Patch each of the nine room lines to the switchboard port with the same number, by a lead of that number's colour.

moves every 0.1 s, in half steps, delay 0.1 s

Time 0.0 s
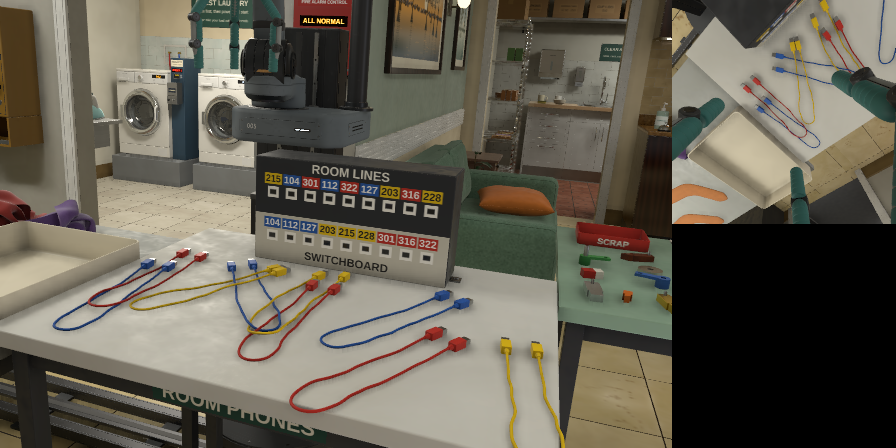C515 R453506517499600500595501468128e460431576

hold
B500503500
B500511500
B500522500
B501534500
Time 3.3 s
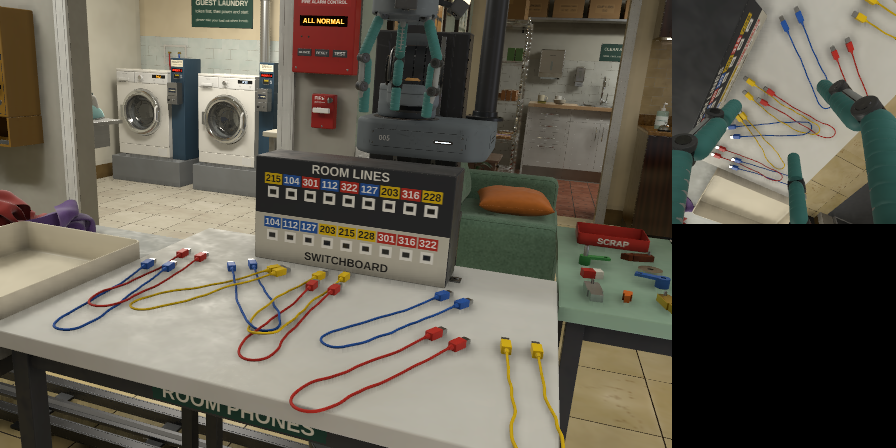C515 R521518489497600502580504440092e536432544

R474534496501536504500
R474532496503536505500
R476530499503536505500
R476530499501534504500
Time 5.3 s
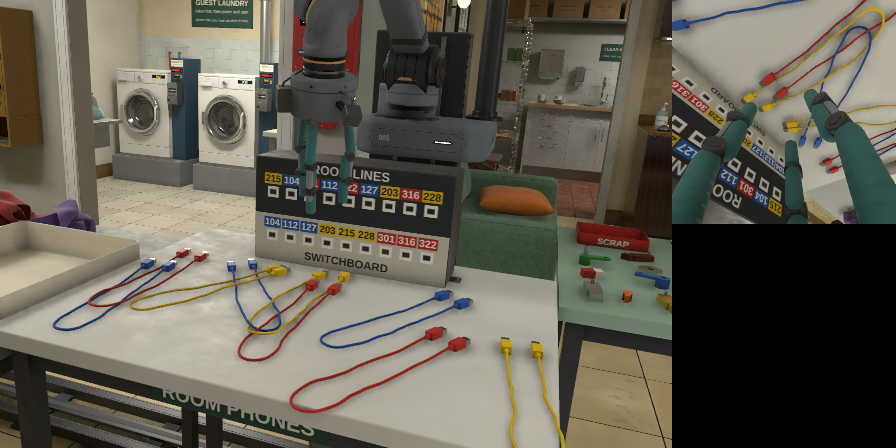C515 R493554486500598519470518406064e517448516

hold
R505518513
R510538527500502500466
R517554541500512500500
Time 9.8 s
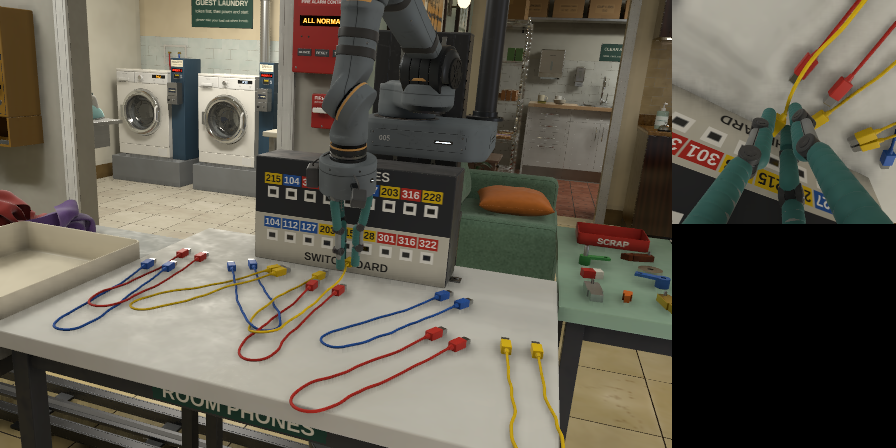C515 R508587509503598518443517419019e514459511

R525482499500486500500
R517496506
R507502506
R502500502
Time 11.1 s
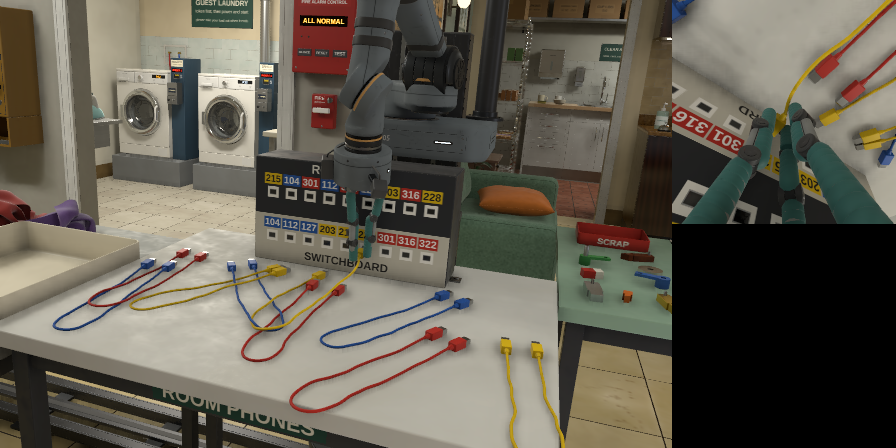C515 R513584511502598519449517416019e520455512

R504498509
R504500509502498500500
R504500509502496500500
R507500514
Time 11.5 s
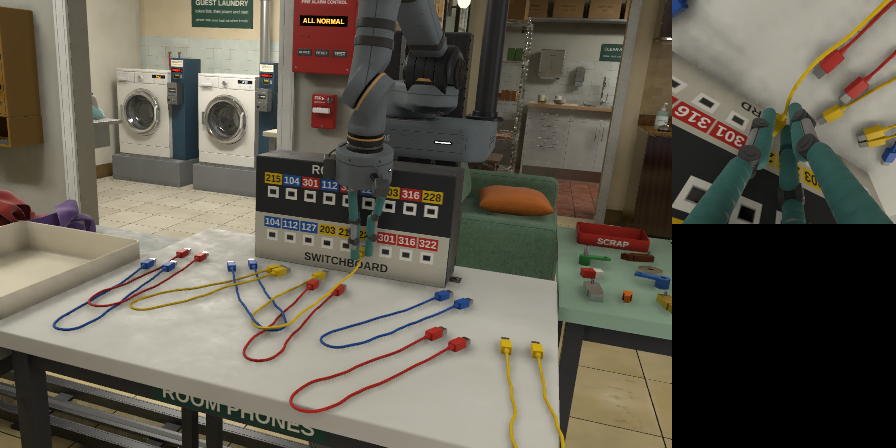C515 R513584512501598518450517415019e521455513

R507500516
R508500518502500498500
R510500521
R509500523
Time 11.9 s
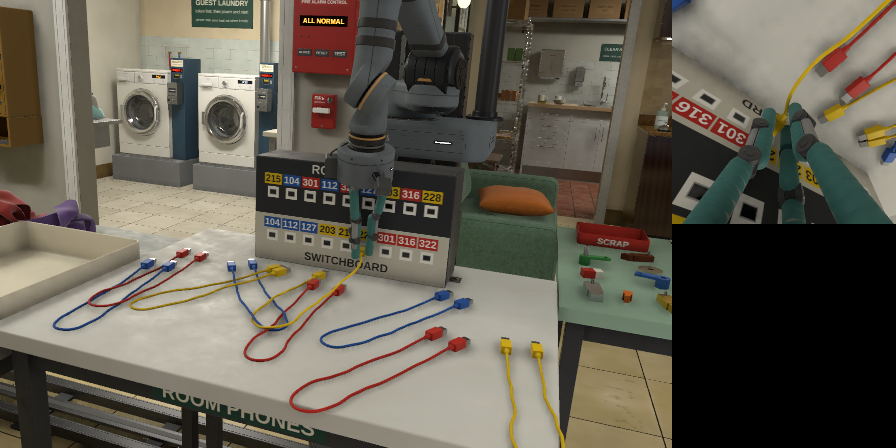C515 R514584513501598517451516414018e521454513

R510500527
R512500529
R513502532
R513502534
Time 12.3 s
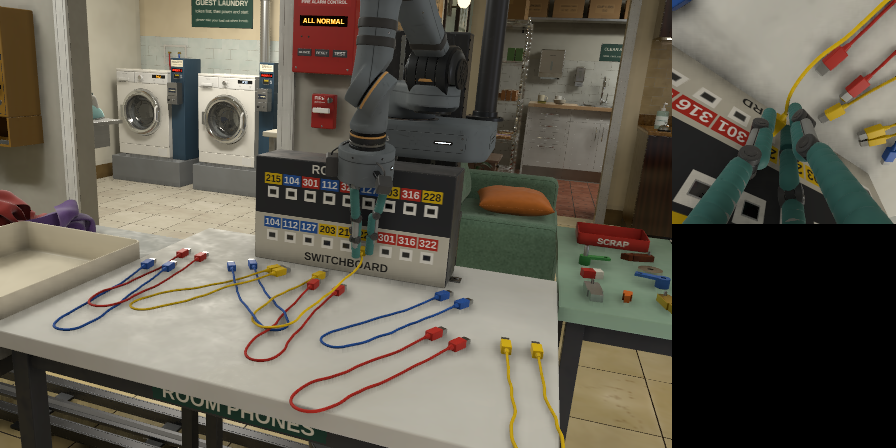C515 R514584514501599516451514414018e521453515

R513500532
R513500532
R515500534
R516500537
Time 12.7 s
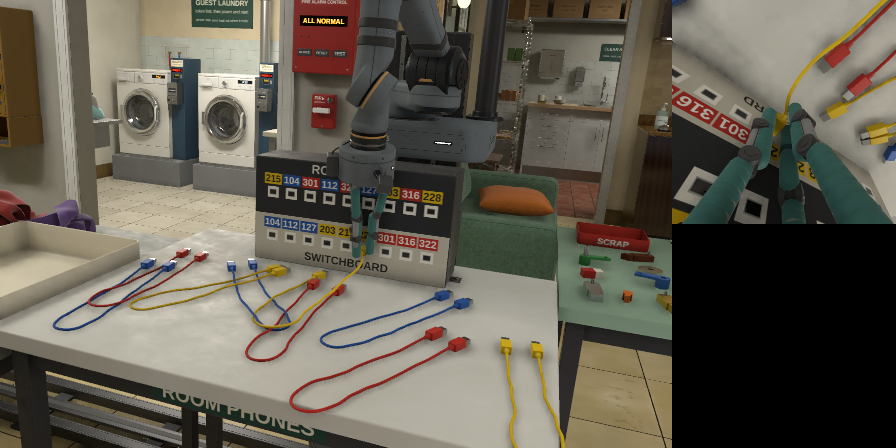C515 R514584515500599515451514414018e522453515

R515502540
R517500543
R503496507498500502500
hold
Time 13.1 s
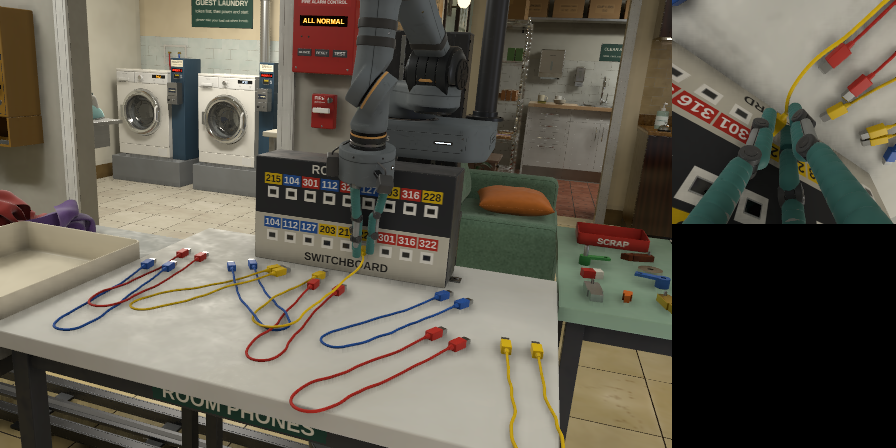C515 R514584515501599515452514413018e521453515

hold
hold
hold
hold
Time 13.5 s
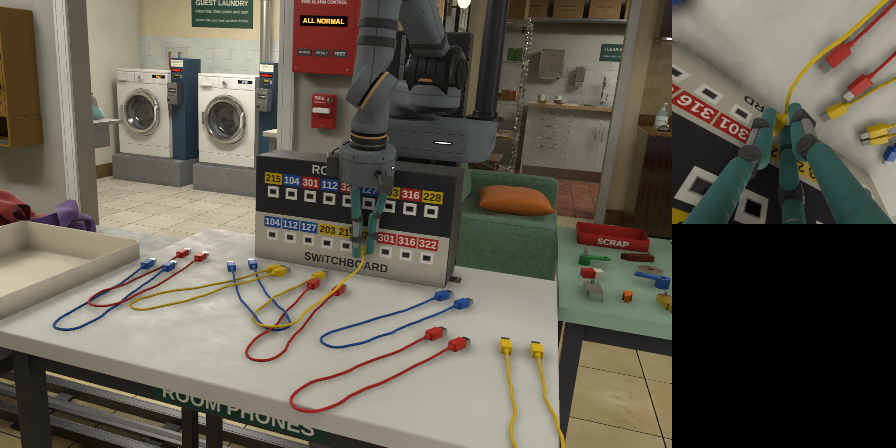C515 R514584515500599515452514413018e521453515

R500498500
R499498494
hold
R497498493
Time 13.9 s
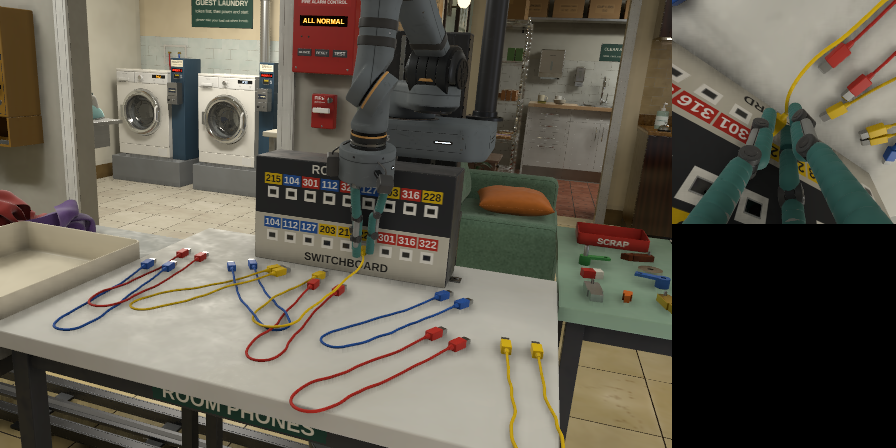C515 R514584515500599516452514413018e522453515

hold
hold
hold
R500500500500500500500
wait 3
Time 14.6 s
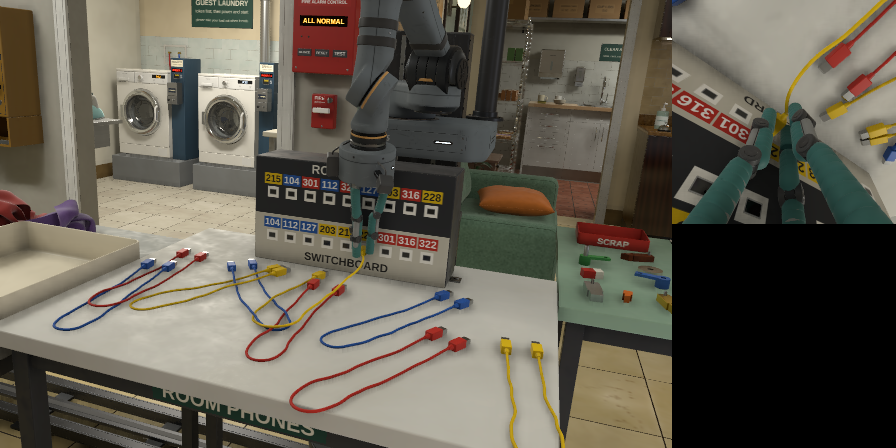C515 R514584515501599516452514413018e521453515

hold
R500500500500500500510
R500500500500500500508
hold
hold
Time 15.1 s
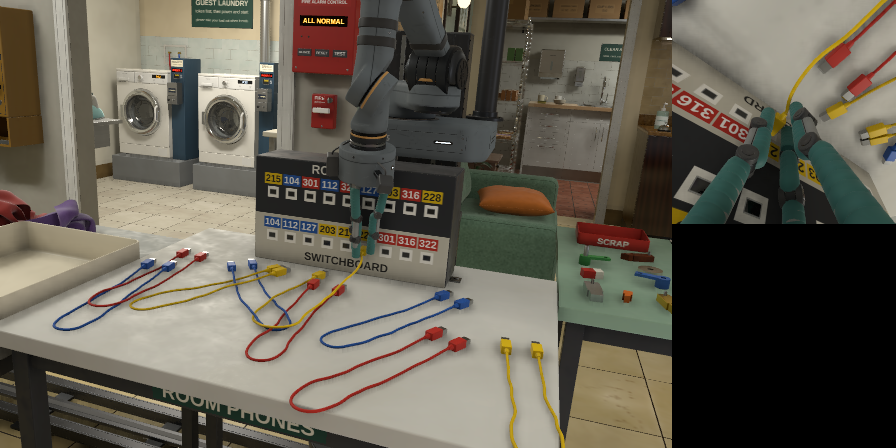C515 R514584515501599516452514413024e521453515

hold
hold
R496482483
R496464462
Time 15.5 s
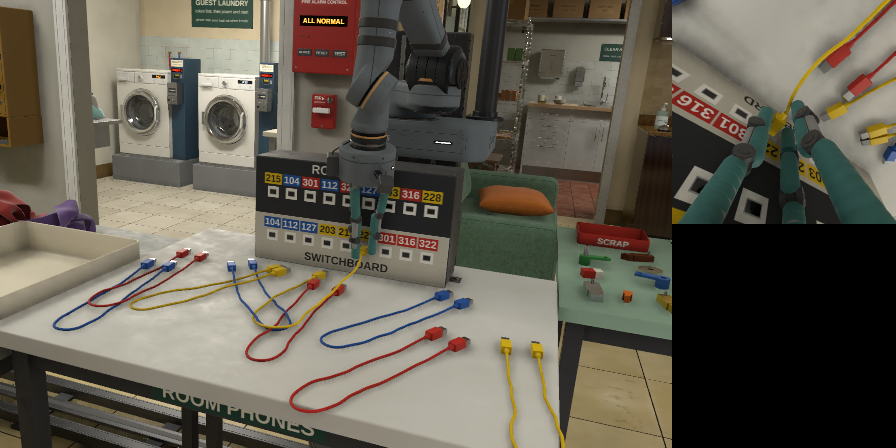C515 R514582513500599516452514413026e522452515

R510462439498504500500
R528472422498510500504
R539486410500518498500
R544496407500524498500
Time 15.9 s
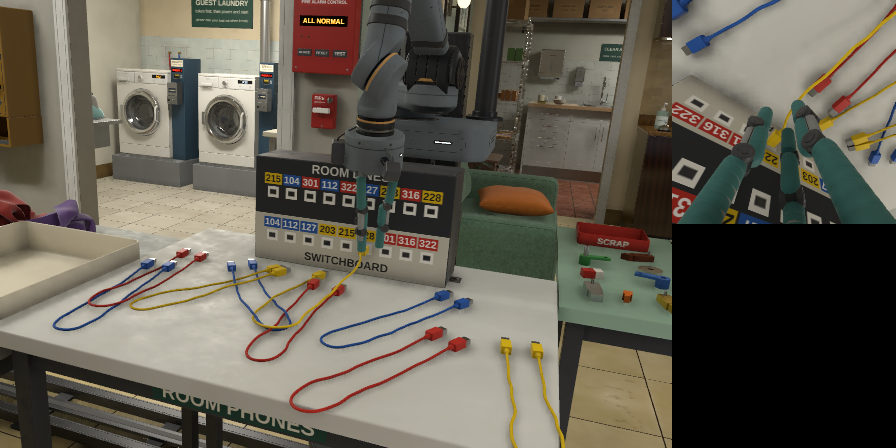C515 R517576500501599515447513416030e527450514

R542500407500530498500
R542500407500534498500
R541504409498534498500
R539512410498534498500
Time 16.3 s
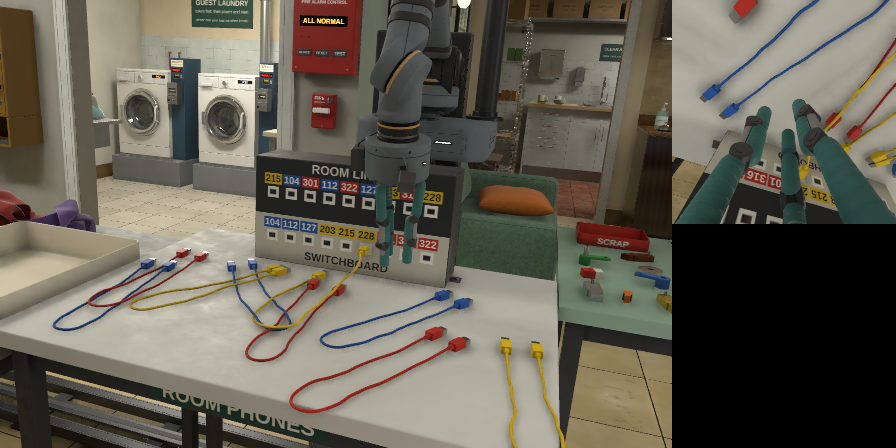C515 R527576477506599516427515433030e534459503

R536520412498530498500
R535528418498526498500
R528532430498520498500
R520532447498514498500
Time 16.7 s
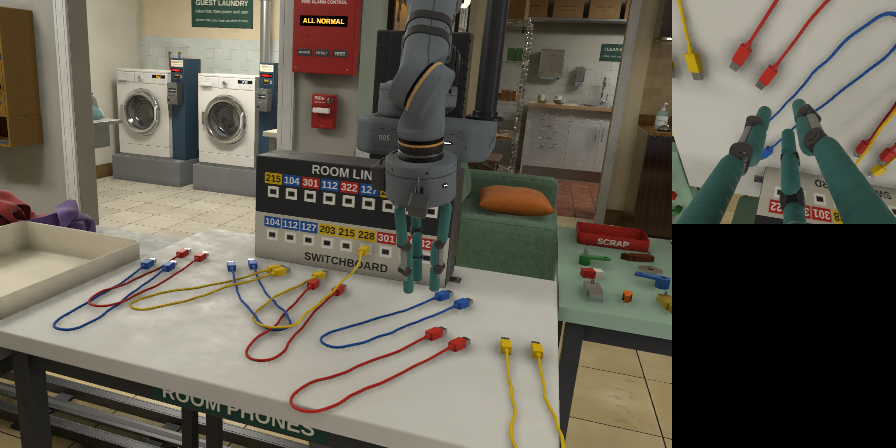C515 R535581461510598515416517448030e536469496

R513526462496508499500
R508518473
R505510485
hold
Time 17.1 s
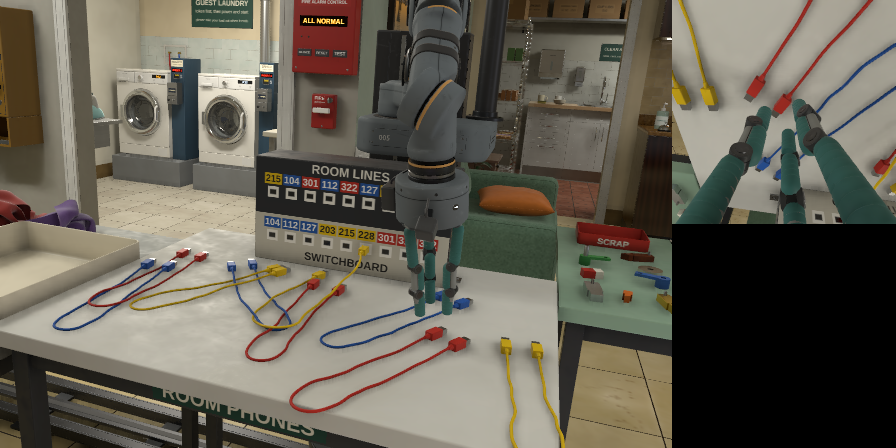C515 R538586453511598514414517452030e537479491

hold
hold
hold
R496510501502508500500
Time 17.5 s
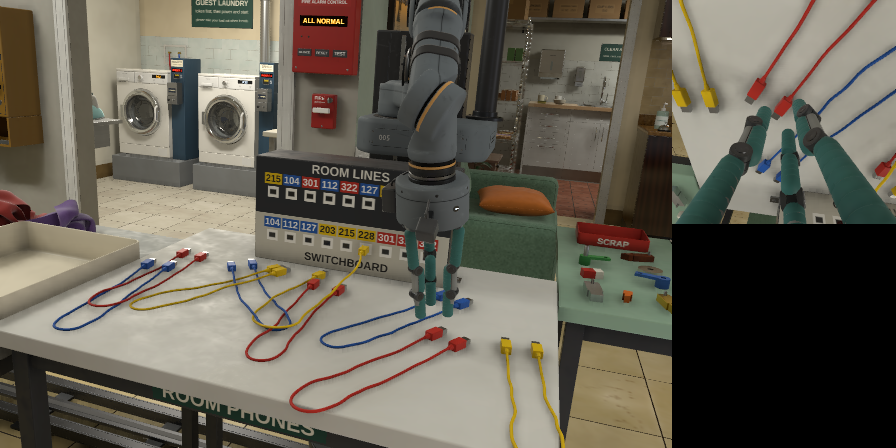C515 R538586453511598513414516452030e537479491

R491518502502518500500
R491524502502522500500
R493524503502522500500
R496522501500516500500
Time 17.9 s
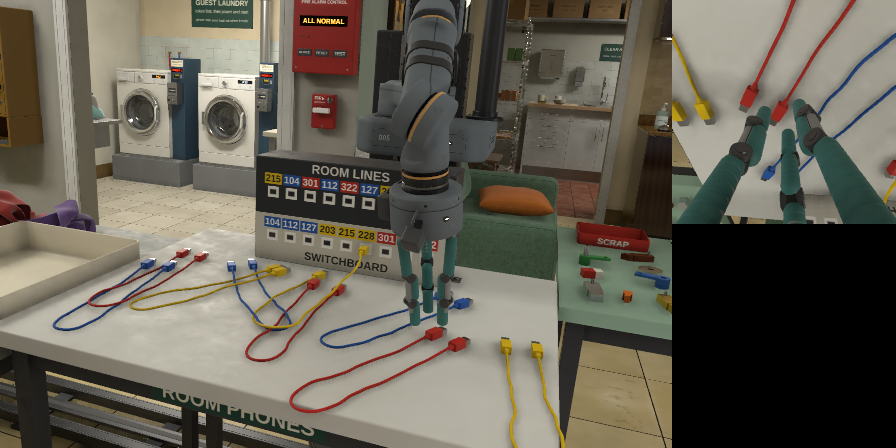C515 R536590454513598513408517464030e536481491

R498520500
R500518500500502500500
R500516500
R498512500
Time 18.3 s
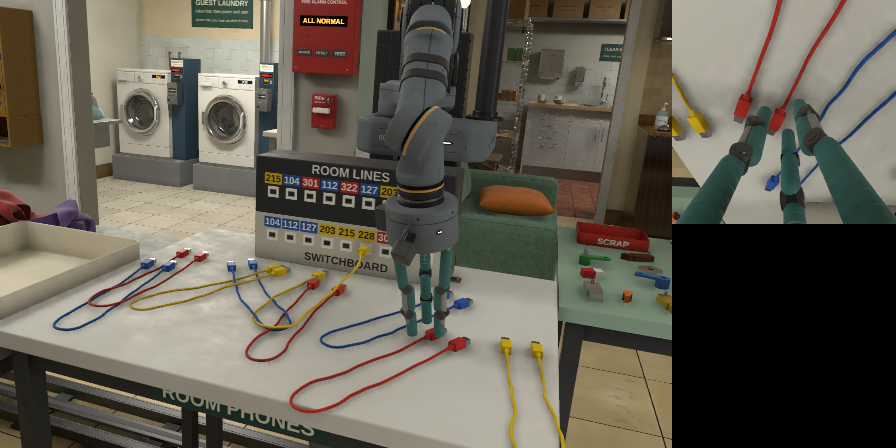C515 R536595454514598513407517469031e535485490

R498508500
R500504500
R500502500500498502479
R500500500500496502500
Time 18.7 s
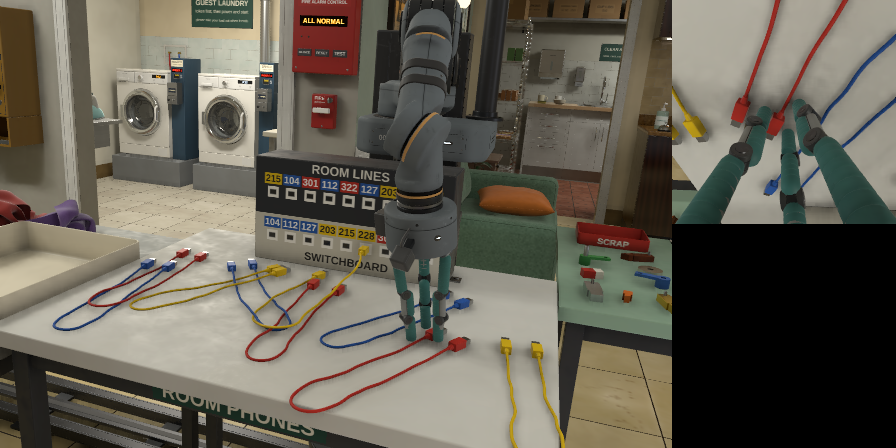C515 R536596454513598513407517469030e534486490

R502500498500494500500
hold
R500500500500498500500
hold
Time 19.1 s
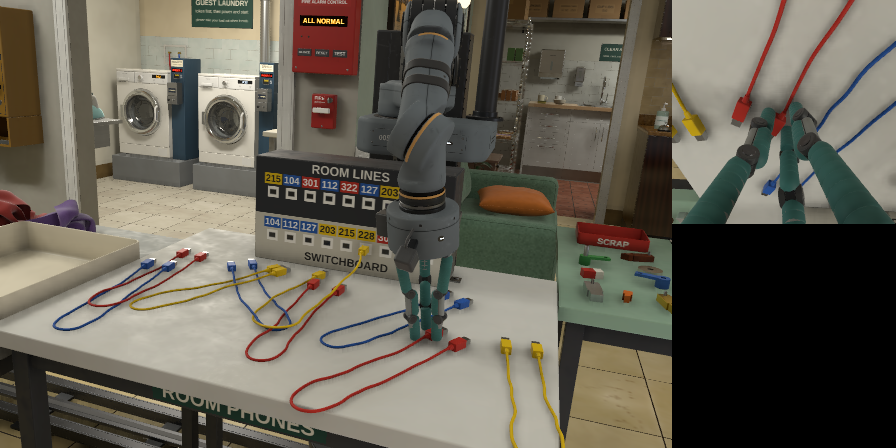C515 R536596454513598513408516466021e535486489

hold
hold
hold
hold
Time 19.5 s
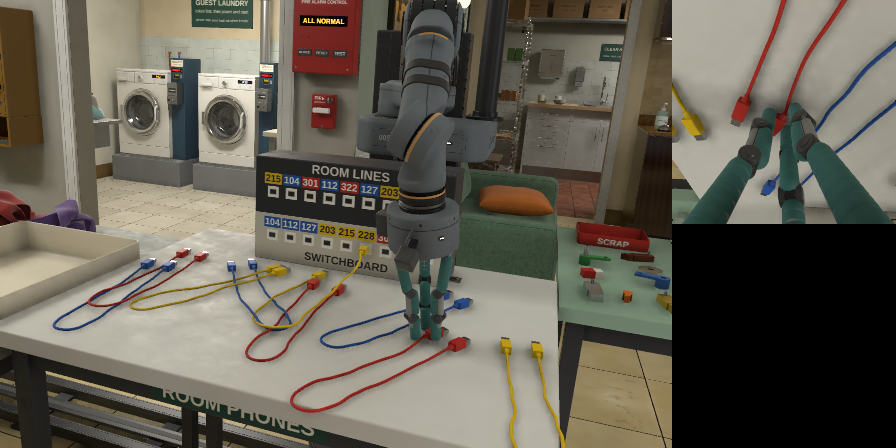C515 R536596454513598513408516465019e535486489

R499478504500496500500
R499458512500492500500
R502462535500482500500
R507476559502470500500
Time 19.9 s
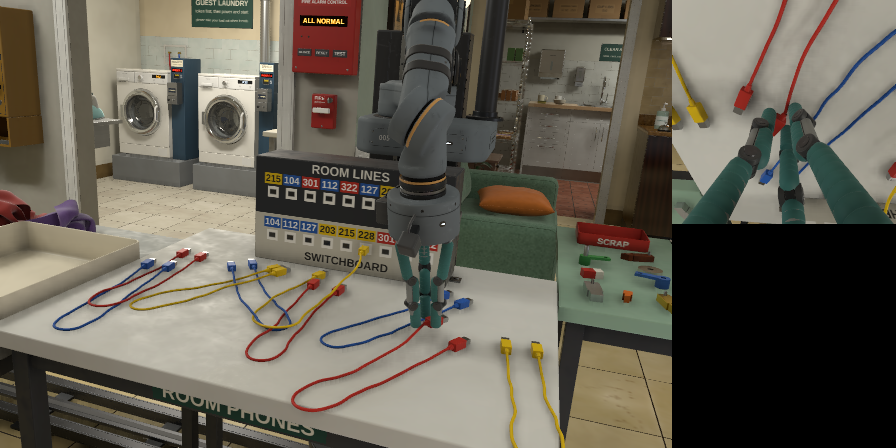C515 R536590456512598513409516461019e535482491

R506484563502466500500
R505488559502466500500
R504490556502464500500
R504490554502464500500
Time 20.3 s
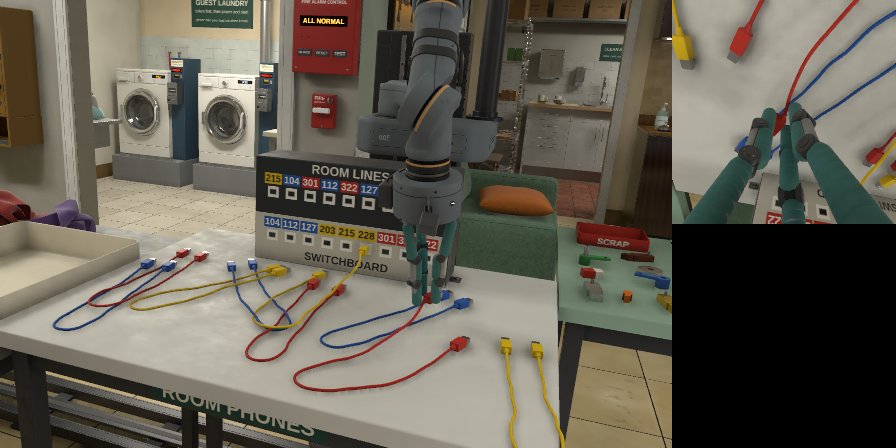C515 R537587470508598516425516436019e539469496

R504490556502466500500
R503490560502466500500
R505490567502468500500
R506488573502472500500
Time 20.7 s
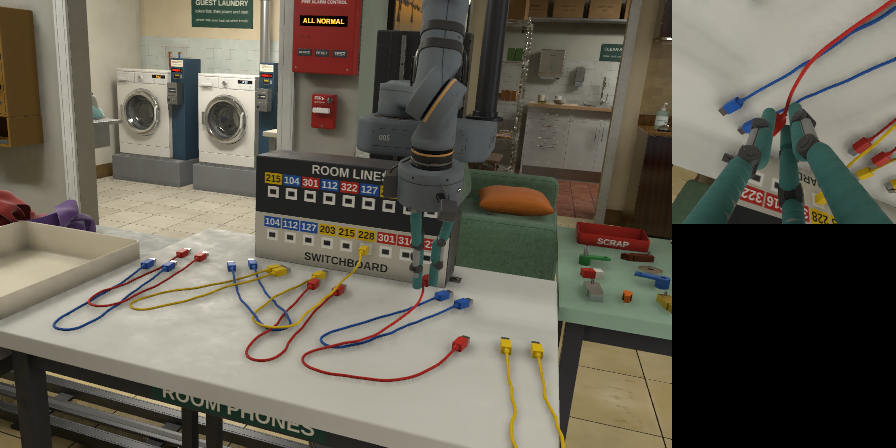C515 R538584484503598517444516419019e542461501

R507490569502482500500
R507496561
R504502546
R505506532
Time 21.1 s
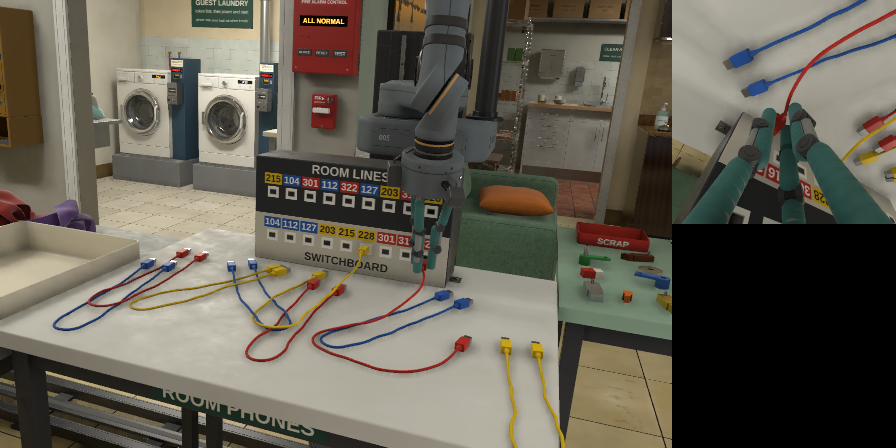C515 R540583496502598518450516415019e543456506

R503504515
hold
hold
R500500500
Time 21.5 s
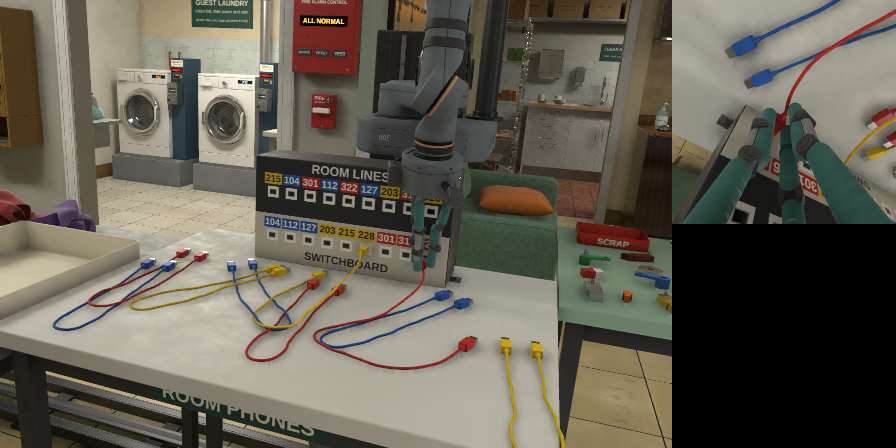C515 R540584499502598518450517415019e544456506

hold
R502500502
R503500507500498498500
R502500511
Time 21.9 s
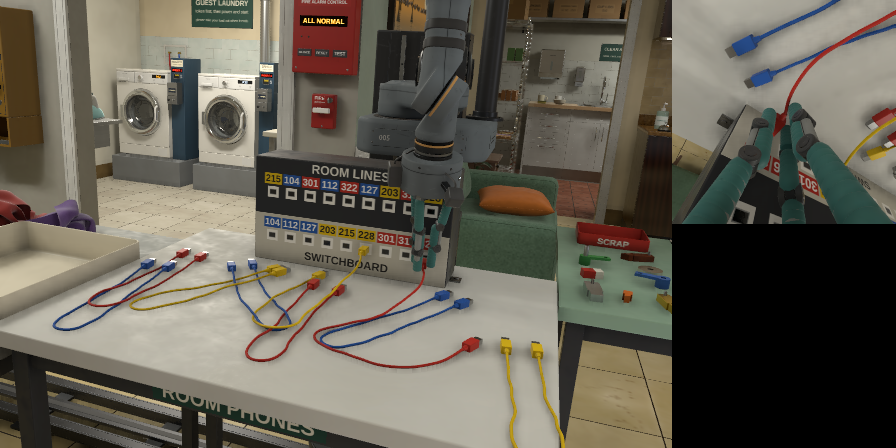C515 R540584500502598519451517415019e543456506

R502500511
R504500509500498500500
R506500510
R506500512500496500500
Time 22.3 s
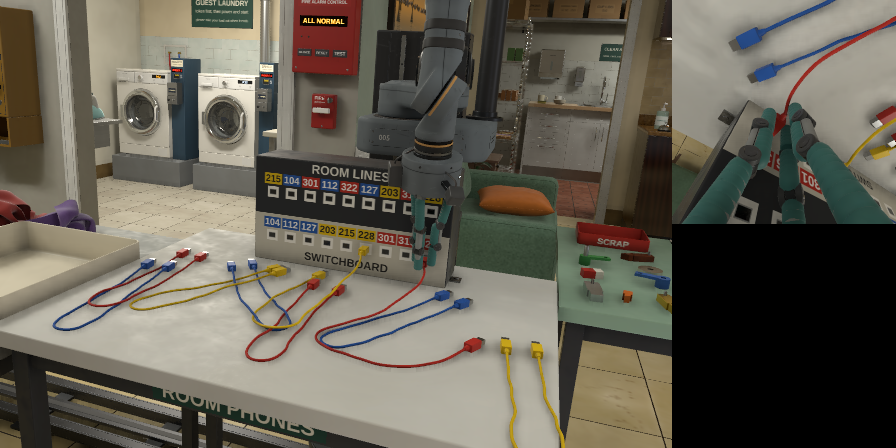C515 R541584502502598518452517414018e544455507

R505500513
R507500516502498500500
R506502520
R506502520
